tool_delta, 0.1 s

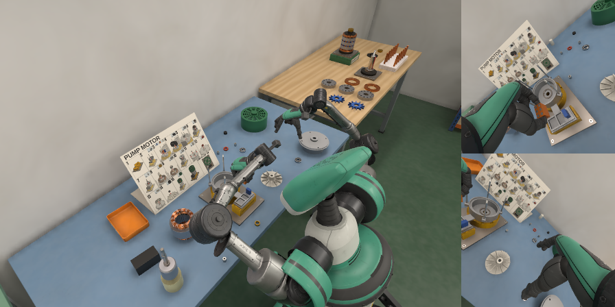R 232 793 1023, 1 100 1, -86 0 52, 95, tips 15 -9 124, 24 101 126, 6 102 126, -10 40 66, -21 39 60. L 29 861 820, 0 100 0, 75 0 -66, 14, tips 15 -27 124, 15 -66 125, 7 -45 63, -10 -42 56, -22 -41 51. Base. Camera 1056, -2 66 75, 100 3 0

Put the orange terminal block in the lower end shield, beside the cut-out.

R501501500500500500499t500500500i500501500r500500500l500500500 L501501545500501499486t501486497i502514497m500500500r500500500l501501501 B500500500
